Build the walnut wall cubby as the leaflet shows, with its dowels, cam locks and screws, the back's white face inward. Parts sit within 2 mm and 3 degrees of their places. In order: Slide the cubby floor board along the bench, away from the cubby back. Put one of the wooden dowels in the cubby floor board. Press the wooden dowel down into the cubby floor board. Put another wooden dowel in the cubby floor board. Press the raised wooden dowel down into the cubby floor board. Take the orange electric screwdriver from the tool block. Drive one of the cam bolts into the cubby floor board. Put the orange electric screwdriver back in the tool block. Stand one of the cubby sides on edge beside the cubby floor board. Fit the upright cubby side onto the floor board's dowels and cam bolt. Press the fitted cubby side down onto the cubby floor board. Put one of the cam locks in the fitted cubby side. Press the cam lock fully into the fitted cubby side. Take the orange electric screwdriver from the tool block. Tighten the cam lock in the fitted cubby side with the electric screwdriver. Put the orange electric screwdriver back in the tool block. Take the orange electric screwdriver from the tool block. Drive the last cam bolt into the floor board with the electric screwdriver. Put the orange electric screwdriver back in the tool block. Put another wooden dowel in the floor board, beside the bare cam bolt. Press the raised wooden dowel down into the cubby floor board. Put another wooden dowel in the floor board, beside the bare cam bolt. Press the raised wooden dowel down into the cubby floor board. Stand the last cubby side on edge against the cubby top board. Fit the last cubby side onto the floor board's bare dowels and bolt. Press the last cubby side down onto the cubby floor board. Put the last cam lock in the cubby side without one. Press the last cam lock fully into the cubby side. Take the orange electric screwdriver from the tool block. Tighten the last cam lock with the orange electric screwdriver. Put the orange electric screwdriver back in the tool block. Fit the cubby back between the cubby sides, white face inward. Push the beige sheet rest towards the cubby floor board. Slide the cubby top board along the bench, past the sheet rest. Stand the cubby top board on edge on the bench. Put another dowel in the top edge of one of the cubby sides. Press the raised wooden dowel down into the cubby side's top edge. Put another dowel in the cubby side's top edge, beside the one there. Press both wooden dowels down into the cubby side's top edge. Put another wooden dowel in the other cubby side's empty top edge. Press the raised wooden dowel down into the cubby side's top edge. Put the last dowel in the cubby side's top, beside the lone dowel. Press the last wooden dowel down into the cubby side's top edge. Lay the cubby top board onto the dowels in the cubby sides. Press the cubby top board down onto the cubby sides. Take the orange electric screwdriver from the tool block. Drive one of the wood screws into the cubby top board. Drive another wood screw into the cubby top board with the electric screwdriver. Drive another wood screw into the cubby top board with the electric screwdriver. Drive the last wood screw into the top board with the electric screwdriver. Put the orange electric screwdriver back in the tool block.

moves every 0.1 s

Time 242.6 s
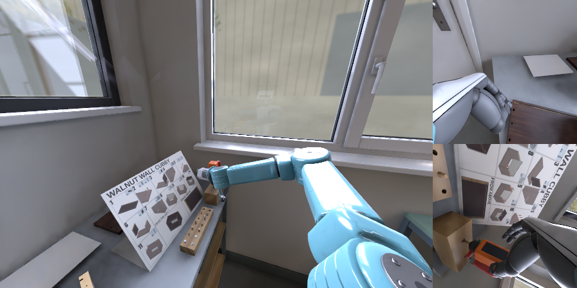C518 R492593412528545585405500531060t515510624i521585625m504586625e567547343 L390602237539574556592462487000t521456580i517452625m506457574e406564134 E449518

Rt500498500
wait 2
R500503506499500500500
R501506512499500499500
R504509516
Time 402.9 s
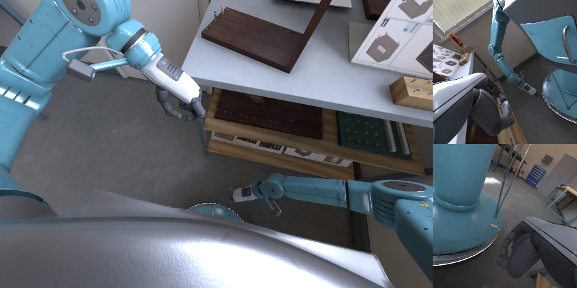C569 R527680250499598479400499502000t518538606i519550607m507544568e601585248 L481578294496598482402500521003t518466606i518442608m507456563e398558298 E512569

L496548474499497500500
L498550478499497500500
L499551479500497499500
L499551479500497499500
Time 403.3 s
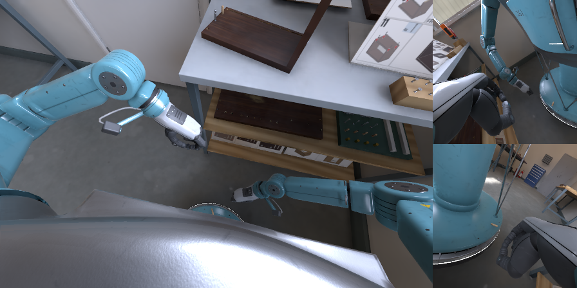C569 R527680250499598479400499502000t518538606i519550607m507544568e602585248 L481600284497598481401500517002t518466606i518442608m507456563e391566287 E512569

L498551480500496500500
L498551480500496500500
L499551480501497500500
L499551480501497500500
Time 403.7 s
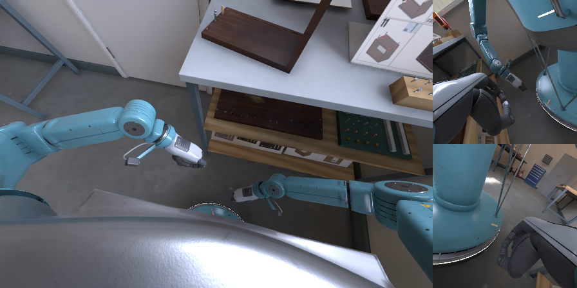C569 R527680250499598479400499502000t518538606i519550607m507544568e602585248 L480621276498598481401500512002t518466606i518442608m507456563e388573276 E512569

L499550480501497500500
L499550479500497500500
L500550478500496500500
L501547479e504514482
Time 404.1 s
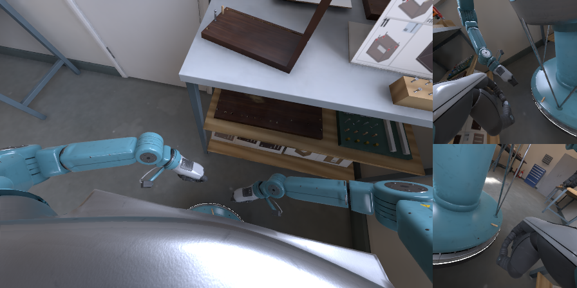C569 R527680250499598479400499502000t518538606i519550607m507544568e602585248 L480643267498598480400500507002t518466606i518442608m507456563e388580267 E512569

L502544480501497500500e506514485
L503542481e508515484
L504542480500497500500e510516483
L504540480e511516483
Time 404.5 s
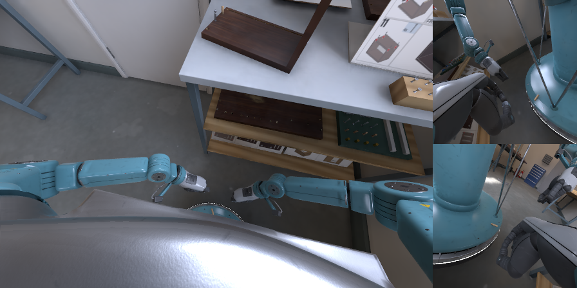C569 R527680250499598479400499502000t518538606i519550607m507544568e602585248 L481659260499598481400500504002t518466606i518442608m507456563e392587261 E512569

L504540479500498500500e513516483
L505540479500498500500
L505540479501498500500
L504538480501498500500
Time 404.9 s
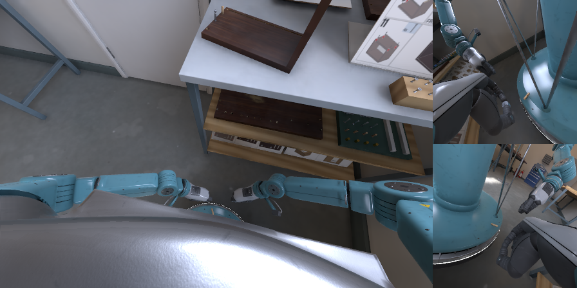C569 R527680250499598479400499502000t518538606i519550607m507544568e602585248 L484678250499598481400500501002t518466606i518442608m507456563e398594254 E512569

L503534482
L501528485500499500500
L500523488500499500500
L499520490
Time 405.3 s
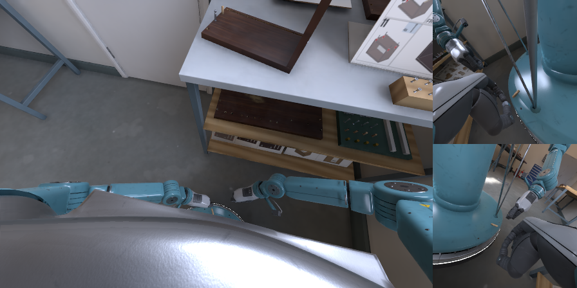C569 R527680250499598479400499502000t518538606i519550607m507544568e602585248 L484689244500598481400500499002t518466606i518442608m507456563e404598250 E512569

L498520490
L498518491
L498515492
L499509495
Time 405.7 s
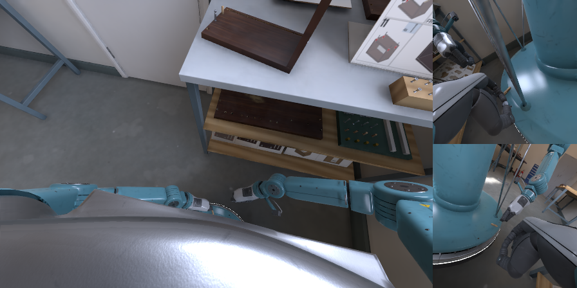C569 R527680250499598479400499502000t518538606i519550607m507544568e602585248 L483697240500598481400500499002t518466606i518442608m507456563e408600249 E512569

hold
hold
hold
hold
hold
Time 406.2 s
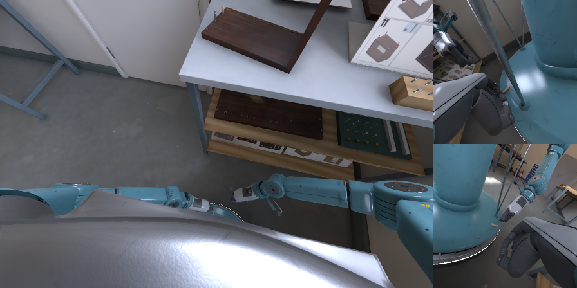C569 R527680250499598479400499502000t518538606i519550607m507544568e602585248 L483697240500598481400500499002t518466606i518442608m507456563e408600249 E512569

hold
hold
Lt500495498i501508496m500499500
hold
hold
